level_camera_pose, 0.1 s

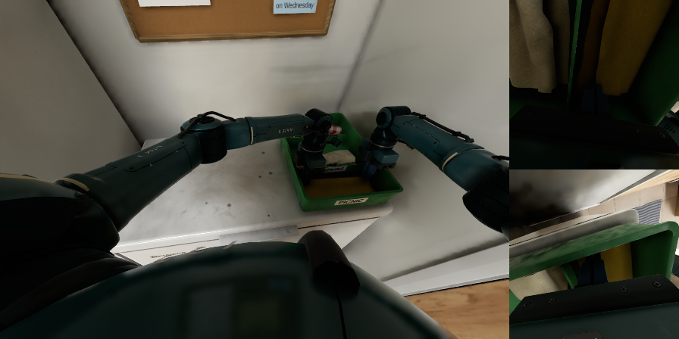R 387 476 382, 3 98 -21, 9 -21 -97, 2. L 175 479 365, 3 98 -21, 10 -22 -97, 2. Base. Camera 510, 0 75 66, 100 0 0
R597619346503598479509479403002 L544620341503598479510478403002 B500500500

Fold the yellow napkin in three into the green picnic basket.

R597617345503598479509479403005 L544618340503598479510478403005
